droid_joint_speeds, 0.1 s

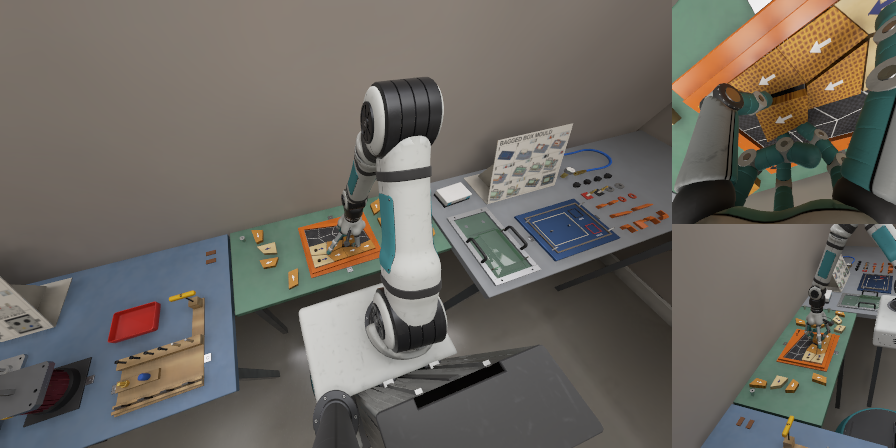R joints 5 33 129 0 18 -11, 447 -36 53, 0 0 -100, 99 10 0, 40, tips 0 -35 147, 111 -36 130, 14 20 146, -15 20 146, 20 7 93. Torso joints 753. Base. Camera 9 165 867, 53 -17 -83, -30 -95 0

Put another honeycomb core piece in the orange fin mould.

[-0.01, 0.09, -0.02, -0.02, -0.08, 0.02, 0.84, 0.000, 0.000, 0.000, 0.000, 0.000, 0.000, 0.000, 0.000, 0.000, 0.000, 0.000, 0.000, 0.000, 0.000, 0.000, 0.000, 0.000, 0.000, 0.00]
